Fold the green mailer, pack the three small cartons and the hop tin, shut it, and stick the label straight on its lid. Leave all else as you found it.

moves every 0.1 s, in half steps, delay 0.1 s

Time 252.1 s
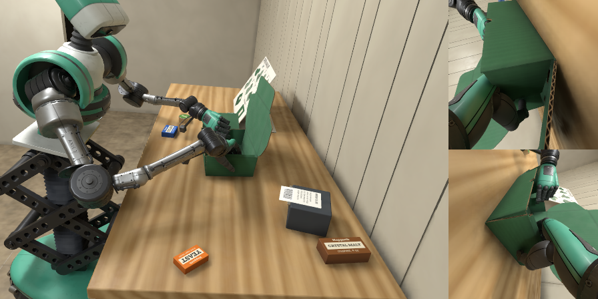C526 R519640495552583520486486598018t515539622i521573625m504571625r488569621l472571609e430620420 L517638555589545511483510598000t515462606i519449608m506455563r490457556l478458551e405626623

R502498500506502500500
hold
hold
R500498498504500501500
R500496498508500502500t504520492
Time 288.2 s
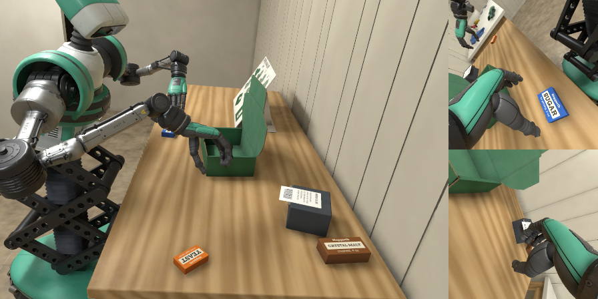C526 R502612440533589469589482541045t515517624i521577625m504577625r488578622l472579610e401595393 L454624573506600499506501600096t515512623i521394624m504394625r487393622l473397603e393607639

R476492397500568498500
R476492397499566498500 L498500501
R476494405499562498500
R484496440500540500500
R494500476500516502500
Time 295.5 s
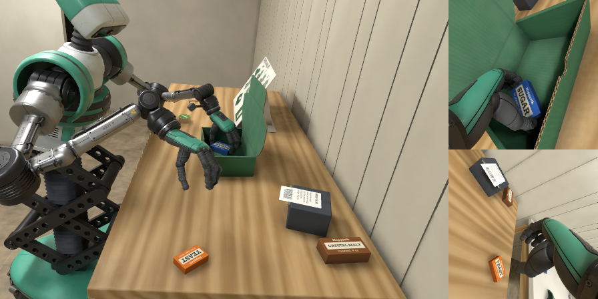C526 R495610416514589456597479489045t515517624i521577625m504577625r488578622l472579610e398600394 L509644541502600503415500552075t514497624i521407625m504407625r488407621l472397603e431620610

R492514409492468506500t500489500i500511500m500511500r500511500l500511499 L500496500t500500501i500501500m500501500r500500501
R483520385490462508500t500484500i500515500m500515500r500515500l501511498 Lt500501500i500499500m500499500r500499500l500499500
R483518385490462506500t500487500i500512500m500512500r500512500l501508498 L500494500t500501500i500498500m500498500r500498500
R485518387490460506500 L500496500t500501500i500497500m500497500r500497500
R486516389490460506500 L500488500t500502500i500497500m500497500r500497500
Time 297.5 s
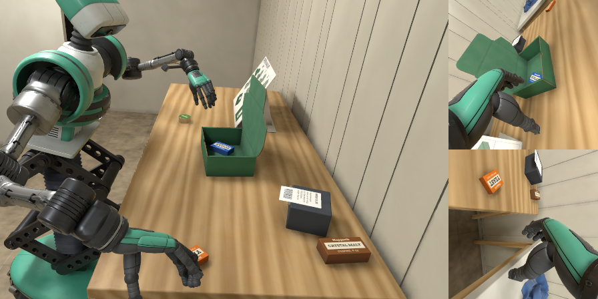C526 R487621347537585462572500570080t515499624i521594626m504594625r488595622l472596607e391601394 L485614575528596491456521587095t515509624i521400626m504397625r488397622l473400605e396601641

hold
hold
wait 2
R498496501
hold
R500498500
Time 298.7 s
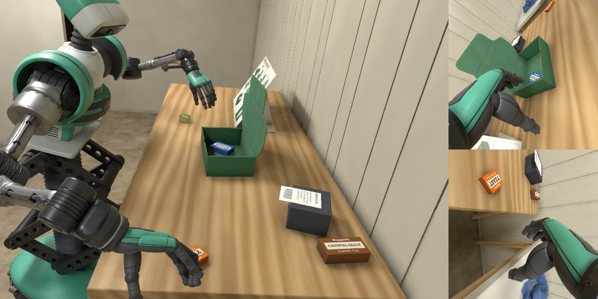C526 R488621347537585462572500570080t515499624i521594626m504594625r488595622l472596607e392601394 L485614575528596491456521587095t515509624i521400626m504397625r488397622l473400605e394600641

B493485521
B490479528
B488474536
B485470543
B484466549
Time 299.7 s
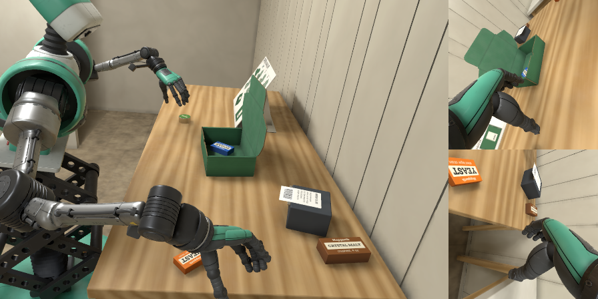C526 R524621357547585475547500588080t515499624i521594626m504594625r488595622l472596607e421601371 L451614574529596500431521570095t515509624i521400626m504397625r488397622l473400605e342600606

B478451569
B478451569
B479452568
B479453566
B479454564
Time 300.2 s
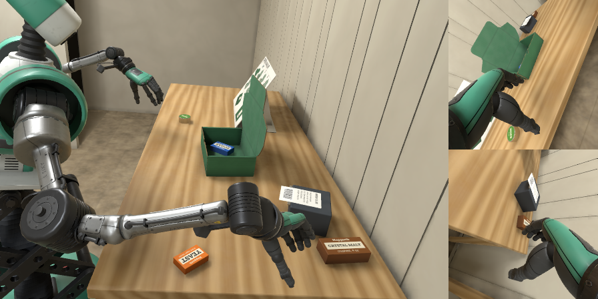C526 R551621374552585488523500597080t515499624i521594626m504594625r488595622l472596607e447601362 L426614565529596508416521550095t515509624i521400626m504397625r488397622l473400605e312600569

B480456560
B482460556
B483464551
B485468546
B487472539
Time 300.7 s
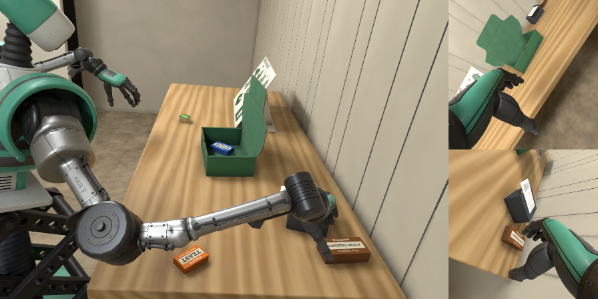C526 R568621391553585498504500600080t515499624i521594626m504594625r488595622l472596607e465601359 L408614554526596513408521533095t515509624i521400626m504397625r488397622l473400605e298600541

B489477532
B491482525
B493488518
B496493510
hold
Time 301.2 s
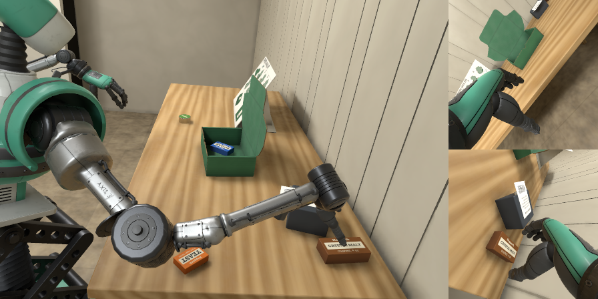C526 R576621402553585504493500600080t515499624i521594626m504594625r488595622l472596607e478601359 L399614546525596516405521523095t515509624i521400626m504397625r488397622l473400605e291600521

hold
hold
hold
hold
R520510511500494500500t500502500m500499500r500498500l500498501
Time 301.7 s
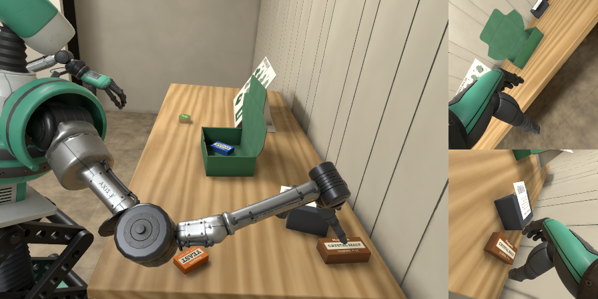C526 R576621403553585504492500600080t515499624i521594626m504594625r488595622l472596607e479601359 L399614546525596516405521522095t515509624i521400626m504397625r488397622l473400605e291600520

R542520523500490500500t500509501i500496500m500497500
R551522525500490500500t500503500i500499500m500499500
R549538518500492500500t500510500i500495500m500497500e538474546
R544562513500494498500t500497500i500501500m500501500e533502558
R530576514t500496500
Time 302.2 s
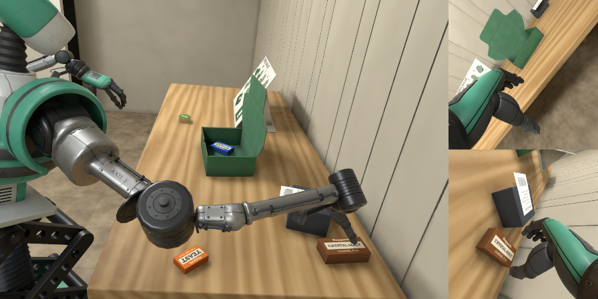C526 R587629408552585508485500599069t515507625i521590626m504591625r488593622l472594608e488594369 L399614546525596516405521522095t515509624i521400626m504397625r488397622l473400605e291600520

R515574508m500501500
R503558503
R500540500
R498524500
hold
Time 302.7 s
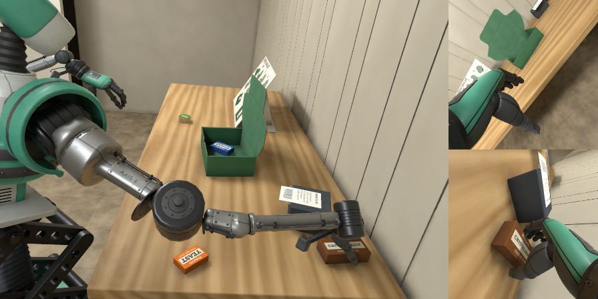C526 R589643409552585509484499599076t515502625i521592626m504592625r488593622l472594608e489598374 L399614546525596516405521522095t515509624i521400626m504397625r488397622l473400605e291600520

R500502502
hold
Rt500499500m501500500
Rt500503500i500496500m500495500r500495500l500496502
hold
Ri500496500m500495500r500495500l500496501
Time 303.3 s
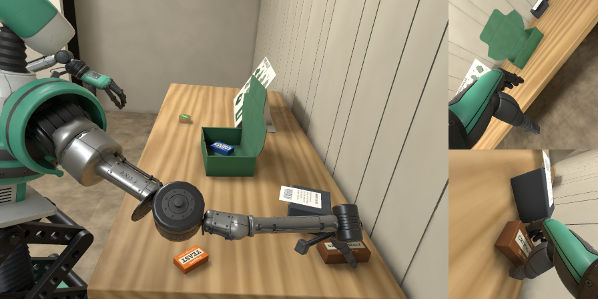C526 R589645409552585509484499599070t515504625i521589626m504588625r488589622l472590609e489599375 L399614546525596516405521522095t515509624i521400626m504397625r488397622l473400605e291601520

Rt500503500i500496500m500495500r500495500l500494500
Rt500503500i500496500m500495500r500495500
Rt500503500i500496500m500495500r500495500l500495500
Rt500503500i500496500m500499500r500495500l500494500
Rt500503500i500495500m500501500r500495500l500494500
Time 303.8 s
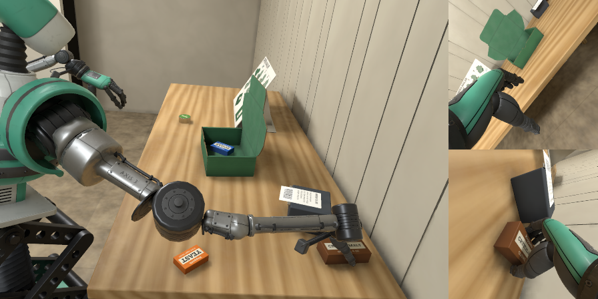C526 R589645409552585509484500599061t515507625i521584626m504582626r488582622l473583609e489599374 L399614546525596516405521522095t515509624i521400626m504397625r488397622l473400605e291601520

Rt500503500i500495500r500495500l500495500
Rt500503500i500495500r500501500l500494500
Rt500499500i500495500r500501500l500494500
Rt500506500i500497500m500498500r500499500l500502500
Rt501518498i500492499m500495499
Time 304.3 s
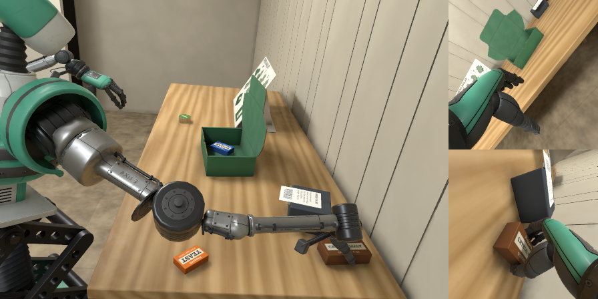C526 R589645409552585509484500599058t515508625i521579626m504583626r488580622l473574609e489599374 L399614546525596516405521522095t515509624i521400626m504397625r488397622l473400605e291601520

Rt502530495i500487497m500492498r500496499
Rt502529495i500485498r500496499
Rt501530494i500481497m500491499r500495499l500498500
Rl500496500
hold
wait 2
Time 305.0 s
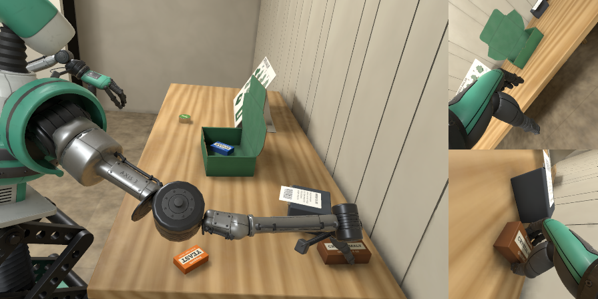C526 R589645409552585509484500599052t516512625i521579626m504579625r487579621l473574609e489599374 L399614546525596516405521522095t515509624i521400626m504397625r488397622l473400605e291601520

hold
R502498500
hold
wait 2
R498496500
R498490500
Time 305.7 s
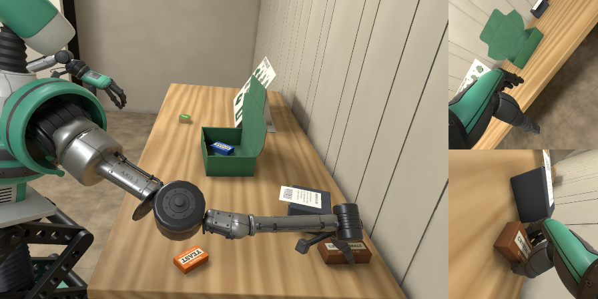C526 R590644409552585509484500599052t516512625i521579626m504579625r487579621l473574609e489599375 L399614546525596516405521522095t515509624i521400626m504397625r488397622l473400605e291601520

R498478500
R494458499
R486440497
R468436494e480492456
R455438491e471506452
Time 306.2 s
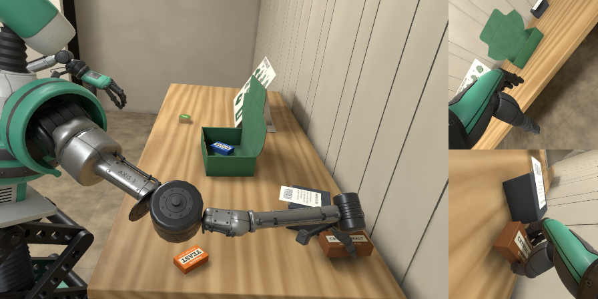C526 R588635409552585509484500599052t516512625i521579626m504579625r487579621l473574609e487596368 L399614546525596516405521522095t515509624i521400626m504397625r488397622l473400605e291600520

R443444488e462522454
R423454487
R403462484
R393472490
R392478504500502502500
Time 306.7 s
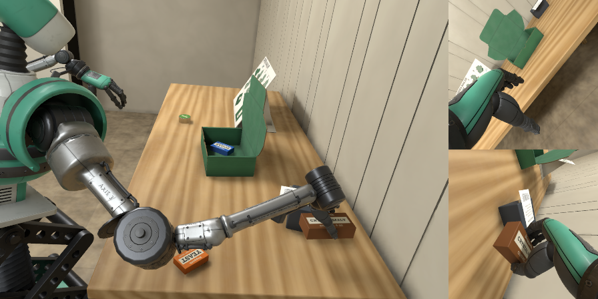C526 R571623406553584509484500599052t516512625i521579626m504579625r487579621l473574609e476605358 L399614546525596516405521522095t515509624i521400626m504397625r488397622l473400605e291600520

R393486525
R397492542
R400498554
R403498560
R407498568501500502500e465518493
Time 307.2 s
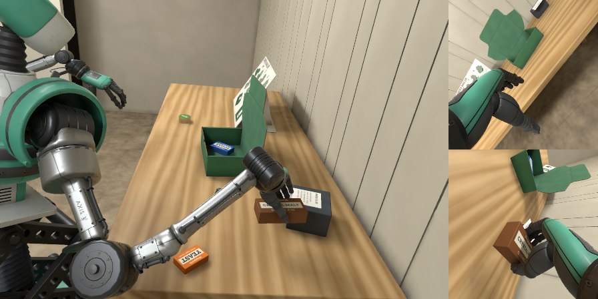C526 R540619415553585508485500599052t516512625i521579626m504579625r487579621l473574609e458619354 L399614546525596516405521522095t515509624i521400626m504397625r488397622l473400605e291600520

R419498577
R440500592
R460500603502502500500
R475500611
R480498613
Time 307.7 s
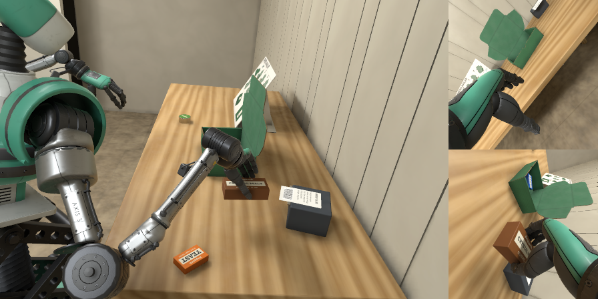C526 R524619438553585507487500599052t516512625i521579626m504579625r487579621l473574609e462617355 L399614546525596516405521522095t515509624i521400626m504397625r488397622l473400605e291600520

R482496613t500530493i499481496m501492498r501496500
R483498611
R484498605
R484498599502498500500
R488498582
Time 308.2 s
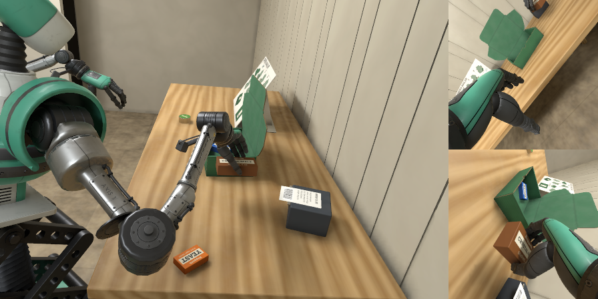C526 R519619467553585506487501599052t515512624i521578625m505579625r488579622l473574609e483598364 L399614546525596516405521522095t515509624i521400626m504397625r488397622l473400605e291600520

R495498563502502500500e538468545
R496496557e521538559
R492496566
R489498586
R487496604502500499500
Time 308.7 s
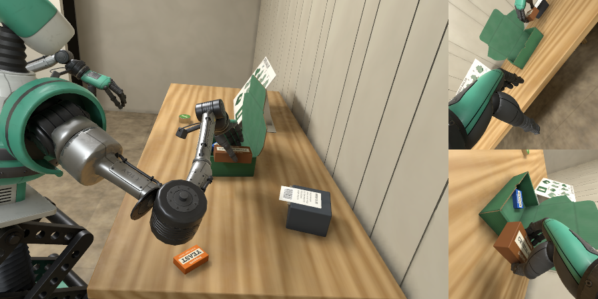C526 R517619483552585506488501599052t515512624i521578625m505579625r488579622l473574609e489600376 L399614546525596516405521522095t515509624i521400626m504397625r488397622l473400605e291600520

R483496611
R481496609
R483496593
R489498571
R495498538
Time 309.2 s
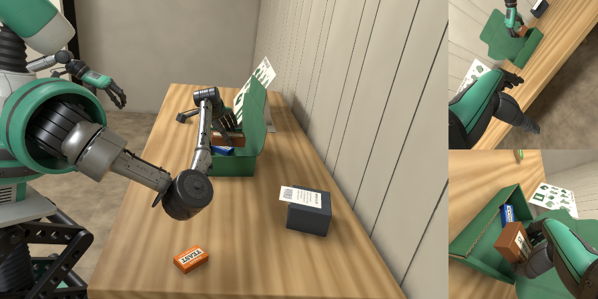C526 R513619512552585506488500599052t515512624i521578625m505579625r488579622l473574609e489610411 L399614546525596516405521522095t515509624i521400626m504397625r488397622l473400605e291600520

hold
R502498499
hold
R504508499
R514540501
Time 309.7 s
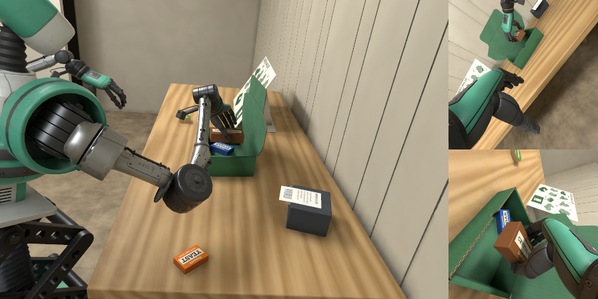C526 R513619515552585507488500599052t515512624i521578625m505579625r488579622l473574609e489611412 L399614546525596516405521522095t515509624i521400626m504397625r488397622l473400605e291600520

R520572501
R515586499
R506582500
R500566500
R498550501
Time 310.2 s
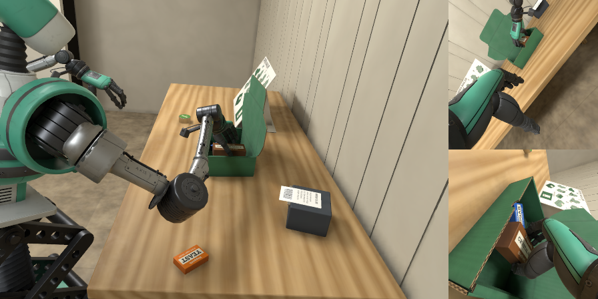C526 R516636516552585507488500599052t515512624i521578625m505579625r488579622l473574609e486615408 L399614546525596516405521522095t515509624i521400626m504397625r488397622l473400605e291600520

R498528500
R498512500
hold
R500498500
hold
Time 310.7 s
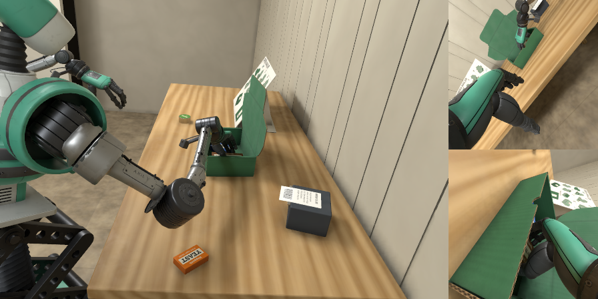C526 R516644516553585507488500599052t515512624i521578625m505579625r488579622l473574609e485618407 L399614546525596516405521522095t515509624i521400626m504397625r488397622l473400605e291600520

hold
Rt501521497i499487498m500494499r500497500 L458510519502508507500t500497500i500499499m500503500r500503500l500502501
R500496498t500506500i500496500m500498500r500499500 L419520536505516514500t500495500i500501499m500505500r500504500
R498494500t500499500i500501500m500501500r500501500l500501500 L401524543504520516500t500495500r500504500
R498494500t500499500i500501500m500502500r500502500l500502500 L399526543504520516500i500498499m500504500r500503500
R500496500t500499500i500502500m500502500r500503500l500503500 L399526543506520518500m500502500
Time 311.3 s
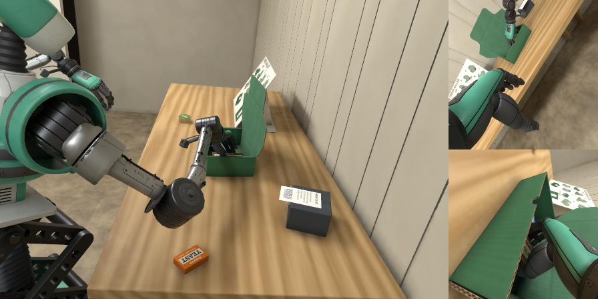C526 R516643516553585507488500599056t516509624i521580626m504580625r488580622l473575609e485618407 L380619555518597517407511535084t515503624i521405627m504402625r488402622l473403606e286602514

R500488500t500499500i500502500m500502500r500503500l500503500 L403524542506518518500i500496498
R494450499t499495500i500506500m500506500r500506500l500508500 L423518535505516514500t500497500i500493498
R491412496t499492500i500510500m500511500r500510500l500514499 L447512524503512511500t500490501i500496499m500502500
R492396482500502502500t500494500m500508500 L470506511t500501500i500497498m500501500
R499406463499502504500 Li500498499m500499500
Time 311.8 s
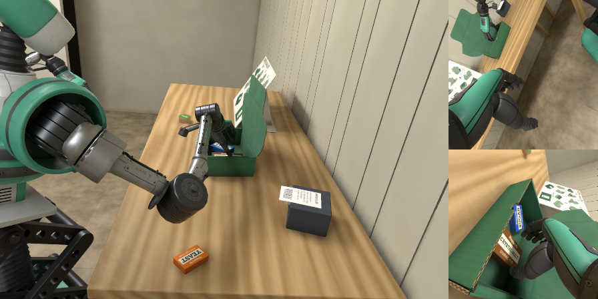C526 R515630515553585507488500599071t515503624i521589626m504589625r488589622l473588609e487615409 L363623562510598519411501546078t515497625i521403627m504404625r488403622l473403606e285604511

R513438431498504508500 Lm500499500
R523470407499506512500t500501500
R529494392499506514500t500501500
R529504390499506514500
R529508390499506512500 Lt500493501i500495499m500502500
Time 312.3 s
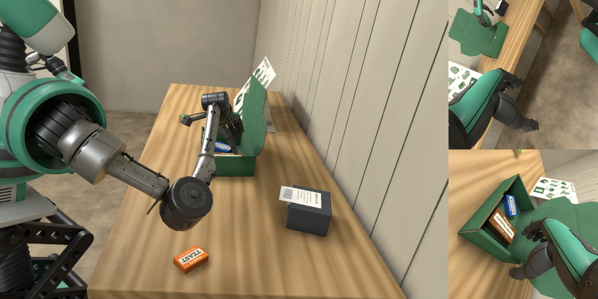C526 R520620491544589504493499600074t515502624i521591626m504591625r488592622l473591608e490606388 L362623562510598519411500546083t515503624i521405627m504404625r488403622l473403606e284603511

R529508390499506512500 Lt500484501i500499500m500504500
R527506398497506512500e479448402 Lt501477500i500505501m500506500
R525504407497504512500e469492433 Lt500507499i500495499m500498500
R525504405497506512500e458534453 Li500497498
R530508396497506514500 Li500498498
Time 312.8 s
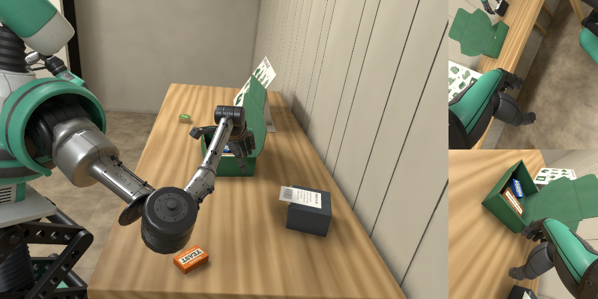C526 R526621464536593502497498600074t515502624i521591626m504591625r488592622l473591608e483602366 L362623562510598519411500546079t515497625i521402626m504405625r488403622l473403606e284604511

R531506390497506514500 Li500502499
R532508386497508514500
R532508386497508514500
R532508388497506514500
R525506407498506510500
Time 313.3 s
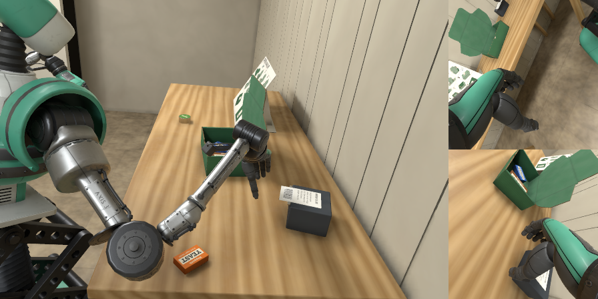C526 R534622435524597500502499600074t515502624i521591626m504591625r488592622l473591608e471613359 L362623562510598519411500546084t515502624i521404625m504404625r488403622l473403606e284603511

R518506436498504508500
R511504466
R503502486
hold
hold
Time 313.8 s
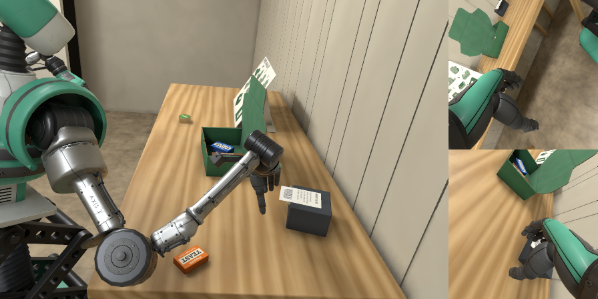C526 R536623426521598500504500600074t515502624i521591626m504591625r488592622l473591608e469614358 L362623562510598519411500546084t515502624i521404625m504404625r488403622l473403606e284603511

hold
B501502497
B505507489
B510515477
B515522465
B520528455
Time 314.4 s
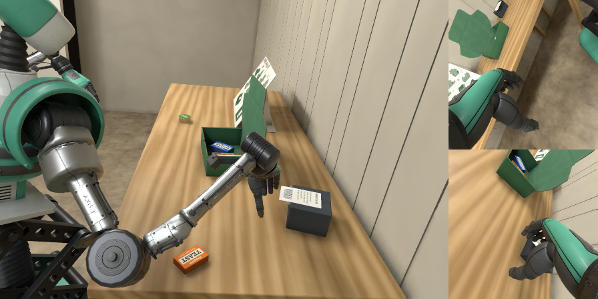C526 R534623422521598498510500599074t515502624i521591626m504591625r488592622l473591608e463614359 L369623569511598518414500552084t515502624i521404625m504404625r488403622l473403606e288603523

B525534445
B529539436
B532543430
B535546425
B536548421
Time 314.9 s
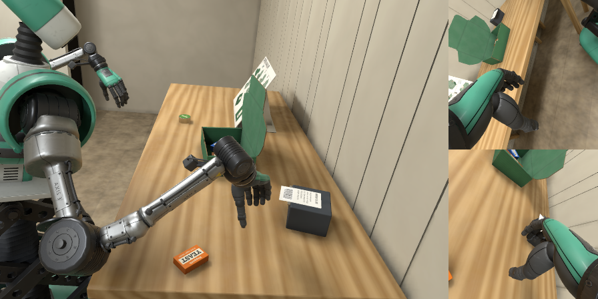C526 R523623409520598493534500594074t515502624i521591626m504591625r488592622l473591608e440614364 L398623591515598515429500570084t515502624i521404625m504404625r488403622l473403606e309603565

B537549420
B537548421
B536546424
B533544428
B530541434
